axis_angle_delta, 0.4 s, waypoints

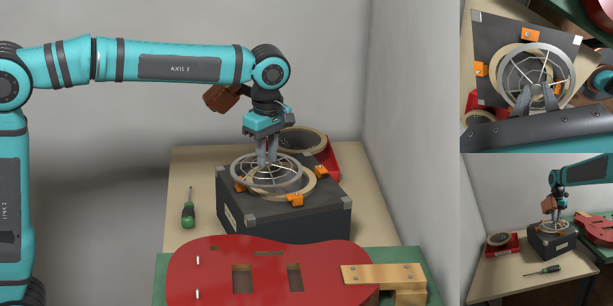R 610 -259 976, 0 0 -100, -99 -10 0, 24. Base. Camera -357 -1456 1814, 52 72 -47, 81 -59 -2

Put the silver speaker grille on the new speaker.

position: 3.8 -0.6 0.1; rotation: -0.21 -0.97 0.15 0.3; gripper: 0.0
base: 0.0 0.0 0.0
